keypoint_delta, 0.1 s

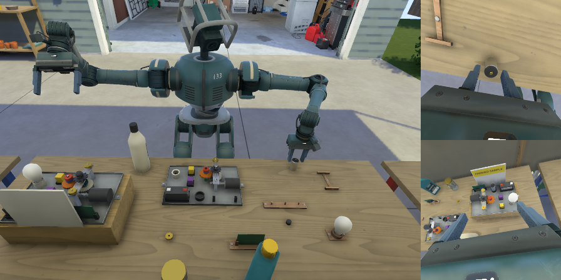R -489 335 683, 7 69 -72, -100 0 -9, 110. L 393 679 751, -1 100 0, -100 -1 0, 46. Base. Camera 743, 1 61 79, 100 -2 0

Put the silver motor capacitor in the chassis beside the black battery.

R500500500 L500516500500500500500500500 B500500500
